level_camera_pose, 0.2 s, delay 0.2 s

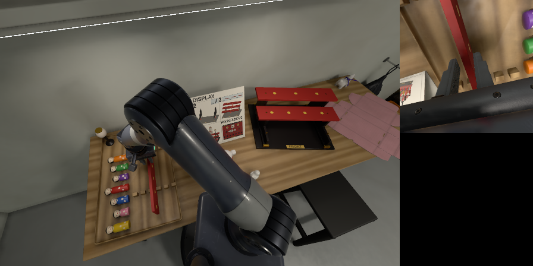R -244 710 302, 1 100 0, -97 0 -25, 24. Base. Head 6 57. Camera 825, 0 84 54, 100 0 0
R439677325501600500403500475024 B500500500 E500500

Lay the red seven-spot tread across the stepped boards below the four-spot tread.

R439689325
